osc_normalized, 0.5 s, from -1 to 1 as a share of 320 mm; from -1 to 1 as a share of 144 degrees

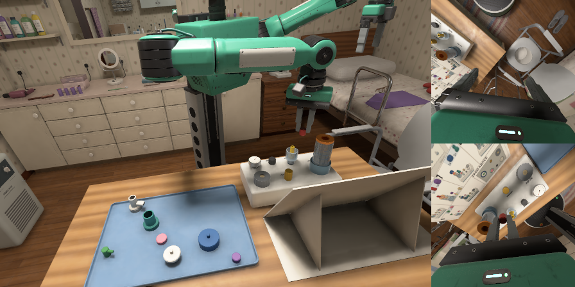R 614 -149 248, -1 0 -100, -91 -42 1, 17. L 597 213 414, 0 0 -100, 0 100 0, 110. Base. Camera 928 -697 579, -69 49 -53, 62 78 -8

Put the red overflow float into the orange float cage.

[0.107, 0.196, -0.003, -0.003, -0.001, 0.032, 0.75, 0.000, 0.003, -0.001, 0.000, 0.000, 0.000, -1.00, 0.000, 0.000, 0.000]
